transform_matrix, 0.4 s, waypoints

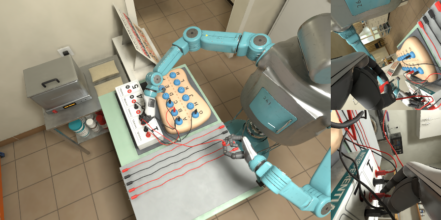R 656 -328 972, 62 -2 -78, 32 92 23, 0, tips 11 36 123, 16 55 125, 6 45 63. L 455 2 1105, 57 -71 -42, 79 61 3, 2, tips 18 -34 107, 19 -56 108, 7 -45 63. Base. Camera 757 87 1896, -22 -39 -89, -83 56 -3
right matrix: -0.713 0.321 0.624 0.656 0.394 0.919 -0.022 -0.328 -0.580 0.230 -0.781 0.972; gripper: 0.000; thumb: 0.011 0.036 0.123; index: 0.016 0.055 0.125; middle: 0.006 0.045 0.063
left matrix: -0.237 0.790 0.566 0.455 0.344 0.613 -0.712 0.002 -0.909 0.025 -0.417 1.105; gripper: 0.002; thumb: 0.018 -0.034 0.107; index: 0.019 -0.056 0.108; middle: 0.007 -0.045 0.063
base: 0.000 0.000 0.000

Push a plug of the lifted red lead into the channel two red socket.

right matrix: -0.714 0.321 0.622 0.655 0.393 0.919 -0.022 -0.330 -0.579 0.229 -0.783 0.958; thumb: 0.018 0.065 0.110; index: 0.023 0.024 0.109; middle: 0.006 0.044 0.064
left matrix: -0.238 0.790 0.565 0.456 0.344 0.613 -0.711 0.002 -0.908 0.025 -0.418 1.105; gripper: 0.001; thumb: 0.019 -0.045 0.101; index: 0.022 -0.043 0.099; middle: 0.007 -0.045 0.064
